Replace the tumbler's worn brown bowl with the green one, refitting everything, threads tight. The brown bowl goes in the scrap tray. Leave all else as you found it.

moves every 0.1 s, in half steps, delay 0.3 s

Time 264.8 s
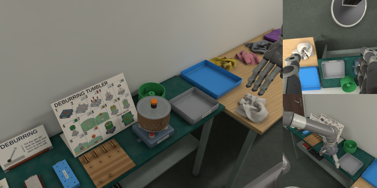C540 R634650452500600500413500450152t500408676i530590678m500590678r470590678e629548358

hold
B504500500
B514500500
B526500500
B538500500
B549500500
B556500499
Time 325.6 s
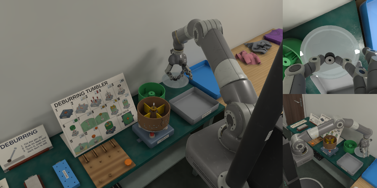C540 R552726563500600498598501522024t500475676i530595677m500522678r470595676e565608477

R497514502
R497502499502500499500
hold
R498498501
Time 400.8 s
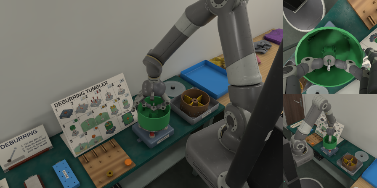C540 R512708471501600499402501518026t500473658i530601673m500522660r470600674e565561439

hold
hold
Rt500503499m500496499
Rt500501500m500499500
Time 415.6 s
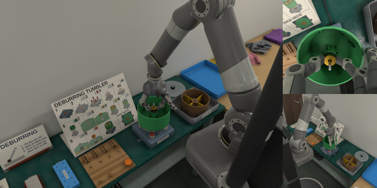C540 R512706471500600500599500512023t500476675i530599675m500522677r470605672e547558422

Re502500499
R501500502500502500500
hold
R500500500t500519493m500471488r500502499
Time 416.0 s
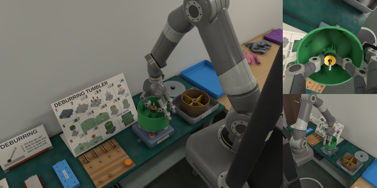C540 R512706471500600500585500448023t500476675i530599675m500522677r470605672e543559418

R500500500500498500500t500507498m500490497r500501500
R500498500500494500500t500499500m500501500
R500498500500490500500t500498500m500502500
R502500499500482500500t500497500m500502500
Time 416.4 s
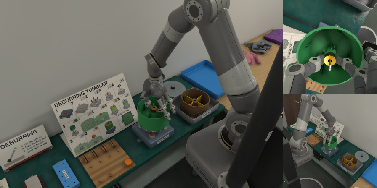C540 R512706471500600500585500447023t500476675i530599675m500522677r470606672e543559419

R502500499500446500500t500496500m500503500
R500498500500410500500t500494500i500512492m500505500r500509494
R501498502500396500500t500494500i500518488r500507495
R501500502500394500500t500496500i500519487r500513490
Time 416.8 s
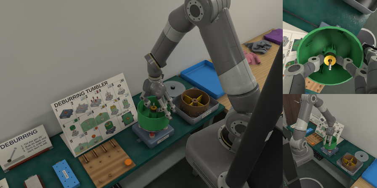C540 R512706471500600500589500454028t500473676i530599675m500525678r470605672e544559419

R500500500500394500500t500499500i500514490r500508494
R500498500500394500500i500508493r500508494
R500500500498394501500i500505496
R500500500498394501500m500501500r500505496e530502526
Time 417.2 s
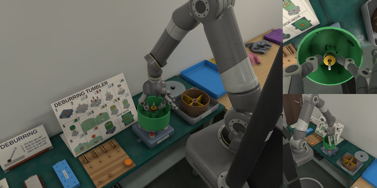C540 R512706471501600500596499528039t500467676i530615665m500530678r470611669e548558423

R498500501500394500500r500505495
R500500500500394500500r500505495
R500500500498394501500r500505496
R500500500498394501500r500506495
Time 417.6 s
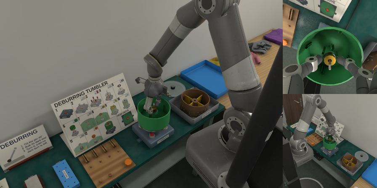C540 R512706471500600500544500590040t500467676i530624657m500530678r470618663e554558428

R500500500500394500500
R502500499500394500500r500504496
R499500498500394500500
R500500500500394500500
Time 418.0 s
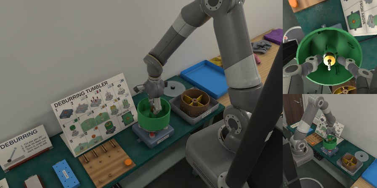C540 R512706471500600500463500593040t500467676i530624657m500531678r470621661e559559432

R500500500500394500500r500504496
R500500500500394500500r500503497e531510528
R502500499500394500500
R503500501500394500500
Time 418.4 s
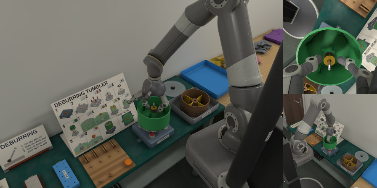C540 R512706471500600500406500535040t500467676i530624657m500531678r470621660e564560436

R500500500499394498500r500503497
R499500498499394498500
R500500500500396500500r500503497
R502500499498396501500r500503497
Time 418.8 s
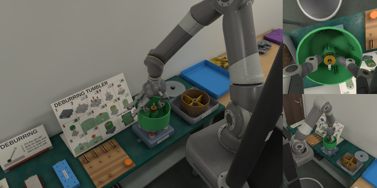C540 R512706470500600501411500454040t500467676i530624657m500531678r470620661e570562442

R502500499500396500500r500503497
R500502500500402500500r500503497
R498500501500438500500r500503497
R500500500500478500500
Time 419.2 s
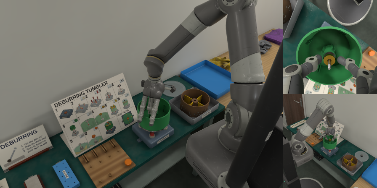C540 R512706470500600500473500404040t500467676i530624657m500531678r470619662e576565447

R500500500
hold
Rt500503500m500497500r500509492
Rt500505500m500490500
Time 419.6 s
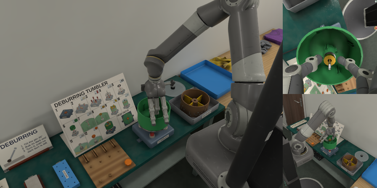C540 R512706470500600500522500402040t500467676i530624657m500531678r470616664e579567450

Rt500505500
Rt500505500m500496500
Rt500505500
Rt500503499m500496499
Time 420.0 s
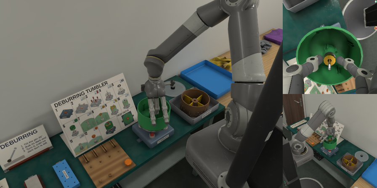C540 R512706470500600500521500402032t500470676i530624657m500525678r470619662e579567450

Rt500510497i500497502m500482494r500502498
Rt500518493i500493506m500470487r500498502
R500500500500506500500t500520492i500493506m500469486r500494505
R500500500500540500500t500519493i500492506m500471488r500493505
R500498500500578500500t500518494i500492506m500473489r500493505
R500498500500596500500t500517494i500492506m500474489r500495504
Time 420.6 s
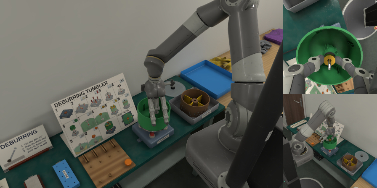C540 R512706470500600500521500402024t500474676i530621660m500521678r470618663e579567450

R500500500500600500500t500516495i500492505m500475490r500494504
R500498500500600500500i500492505m500476490r500496503e480488482
R500498500500600500500t500515495i500493504m500477491r500499501
R500500500500600500500i500493504
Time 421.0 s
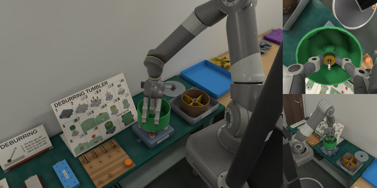C540 R512706470500600500471500404023t500474675i530612667m500521678r470611668e575565447

R500500500500600500500t500514495m500478491
R500498500500600500500t500513495i500495502m500479492
R500500500500598500500
R499500498500598500500i500497501
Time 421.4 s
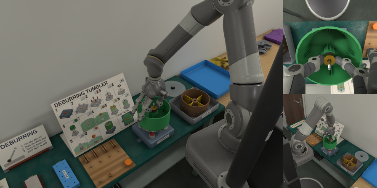C540 R512706471500600500412500452023t500474676i530603673m500521678r470607671e570562442

R499498498500600500500i500496501
R500500500499600498500t500514495
R499500498499600498500
R499498498500600500500
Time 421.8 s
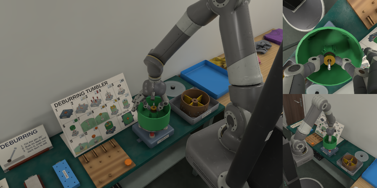C540 R512706471499600500404500527024t500474676i530598675m500521678r470608670e565560437

R499498498500600500500e484496481
R499500498500598500500
R499500498500598500500
R499498498500600500500
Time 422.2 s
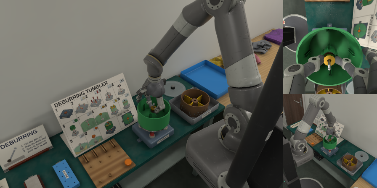C540 R512706471500600500451500587024t500474675i530594676m500521678r470608670e559559433

R499498498500600500500
R499500498500598500500
R497500499500598500500
R497498499499598498500
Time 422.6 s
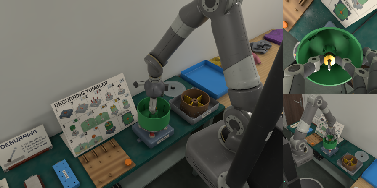C540 R512706471500600500527500596024t500474675i530594676m500521678r470608670e555558429

R500498500499600498500
R498500501500600500500e482500485
R497500499500600500500
R500500500500598500500
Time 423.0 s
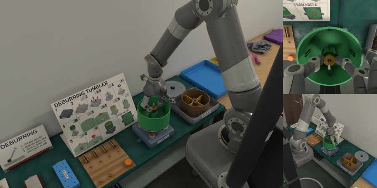C540 R512706471500600500586500550024t500474675i530594676m500521678r470608670e550558424

R500500500502594499500
R498498501502560499500
R498498501500520500500
hold
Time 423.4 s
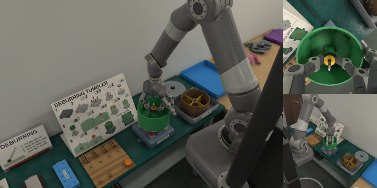C540 R512706470500600499597500475024t500474675i530594676m500521678r470608670e545559420

hold
Rt500507498m500488496
R500498500501494502500t500501500m500499500
R500498500501490502500t500499500m500501500
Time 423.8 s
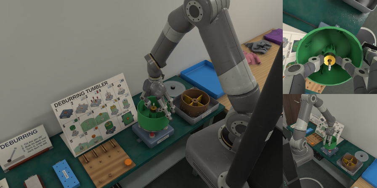C540 R512706470500600500586500450024t500474675i530594676m500521678r470608670e543559418

R500498500500480500500t500497500m500502500
R500500500500444500500t500496500m500503500
R500500500500410500500t500494500i500507497m500507500r500504497
R501500502500396500500t500496500i500515492m500507499r500509493
